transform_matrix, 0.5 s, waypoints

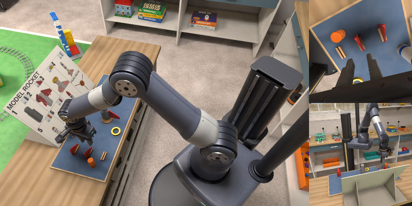R 358 -422 113, -1 0 -100, 43 -90 -1, 29. Base. Camera 445 115 970, -41 -46 -79, -75 67 0
matrix: 0.901 0.433 -0.007 0.358 0.433 -0.901 0.003 -0.422 -0.005 -0.006 -1.000 0.113; gripper: 0.029
base: 0.000 0.000 0.000

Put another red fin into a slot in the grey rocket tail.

matrix: 0.837 0.547 0.004 0.376 0.547 -0.837 0.006 -0.415 0.006 -0.003 -1.000 0.089
